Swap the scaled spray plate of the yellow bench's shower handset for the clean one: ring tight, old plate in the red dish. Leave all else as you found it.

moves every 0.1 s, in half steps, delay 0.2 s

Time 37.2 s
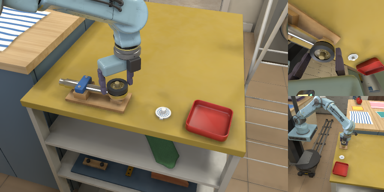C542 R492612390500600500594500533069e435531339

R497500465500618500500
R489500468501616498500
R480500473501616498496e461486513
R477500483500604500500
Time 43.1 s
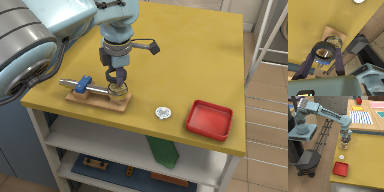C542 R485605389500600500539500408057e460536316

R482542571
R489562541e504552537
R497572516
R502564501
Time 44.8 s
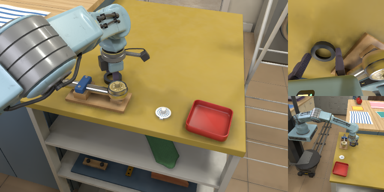C542 R481623406500600500538500407069e460550330

R504414491508500479500
R510414478510500474486e483424452
R515442454512500470500
R516474433514500467485
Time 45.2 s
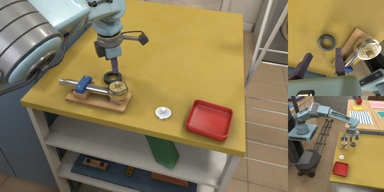C542 R482607405512599505538500407063e456536324

R515494425514500467500
R515500425515500469493
R514504438511500476500
R508504455506500483500
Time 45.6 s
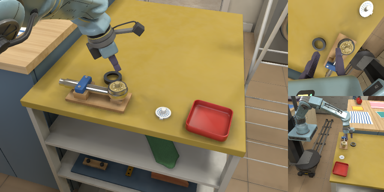C542 R485602391536592514538500407042e452521308

R504504478502500490500e494488484
R502502492502500496500
hold
hold
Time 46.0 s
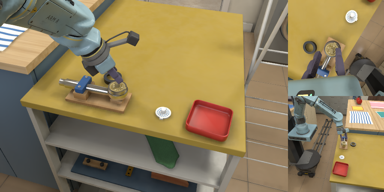C542 R487602383546587519538500407039e450517304

hold
hold
hold
R497512505500500500489
R494526513500500500485
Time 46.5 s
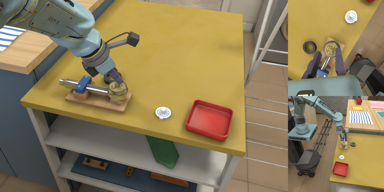C542 R487603383546587519538500407039e450517304

R492532516
R492526512
R495516506
hold
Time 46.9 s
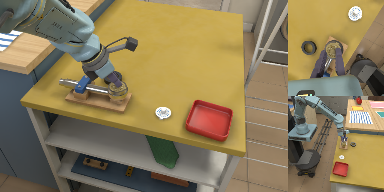C542 R485608386546587519538500407024e451520308

hold
R500500500500500500485
hold
hold
hold
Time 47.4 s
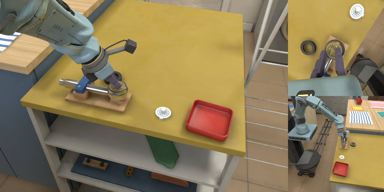C542 R485609386546587519538500407018e451520309

hold
R500500500500500500496
hold
hold
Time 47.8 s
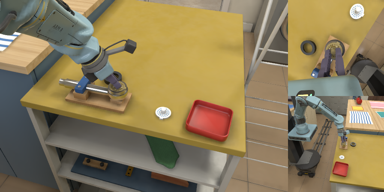C542 R485609386546587519538500407012e451520309

R502486501
R504472500
R518460495500502500500
R536460488500504500500
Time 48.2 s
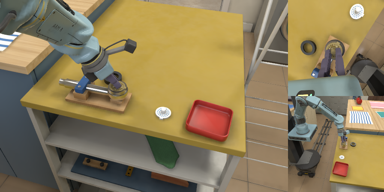C542 R485607386546587519538500407012e450519308

R568476477500508500500e520508476
R594494469500512500500e534524479
R607506466500514500500e539532483
R607506464500512500500
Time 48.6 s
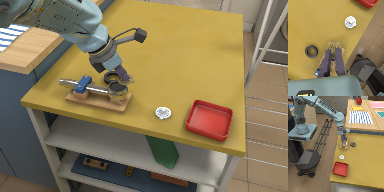C542 R496601382547587516533500406012e454520303

R607504464500512500500
R607504466500512500500
R607504466501512498500
R607508464501512498500e539552496
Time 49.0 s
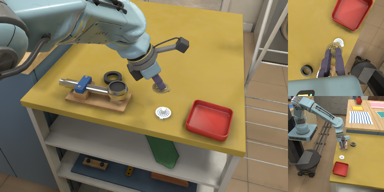C542 R520602375547587512524500403012e462528301

R599516467501512498500e539558501
R583524473500510500500e534556507
R549532485498506499500e523542507
R515534496e512522503
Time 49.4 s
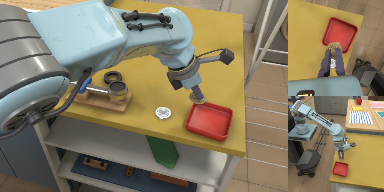C542 R542604367549587508515500401012e470540301

R500522500501500498500
hold
hold
hold
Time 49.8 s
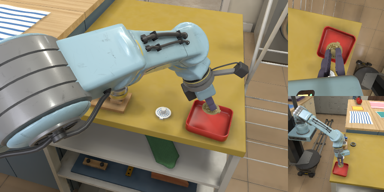C542 R546610366549587507513500401012e472543302

R499514502
R500530500
R500546500
R500550500
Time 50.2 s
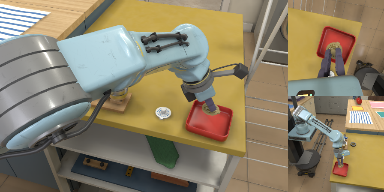C542 R546612366549587507513500401012e472545302

R499544502
R500530500
R498512499
hold
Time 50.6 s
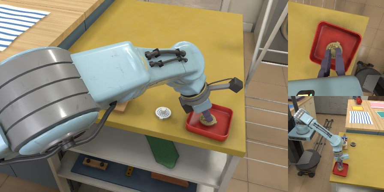C542 R546622366549587507513500401012e474549303

R500502500
hold
R501502498500500500517
hold
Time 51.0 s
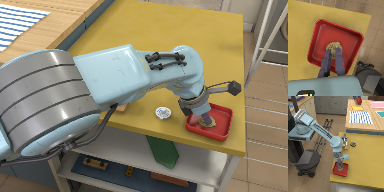C542 R546622366549587507513500401012e474548303

R501496498
R499482497
R496462498502504501500
R488436501503508504500
